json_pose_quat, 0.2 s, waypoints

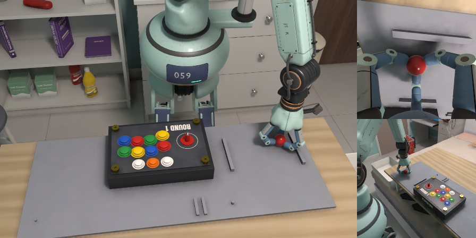R 374 253 801, 1 0 -100, 94 -34 0, 29, tips 0 -24 132, 19 11 132, -19 11 132. Base. Camera 1059 -87 1583, -71 4 -70, 5 100 1
{"arm": {"position": [0.374, 0.253, 0.801], "rotation": [0.001, 0.820, 0.573, 0.003], "gripper": 0.029, "thumb": [0.000, -0.024, 0.132], "index": [0.019, 0.011, 0.132], "middle": [-0.019, 0.011, 0.132]}, "base": [0.000, 0.000, 0.000]}

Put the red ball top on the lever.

{"arm": {"position": [0.375, 0.232, 0.814], "rotation": [0.000, 0.729, 0.685, 0.003], "gripper": 0.015, "thumb": [0.000, -0.018, 0.130], "index": [0.012, 0.007, 0.128], "middle": [-0.012, 0.007, 0.128]}}
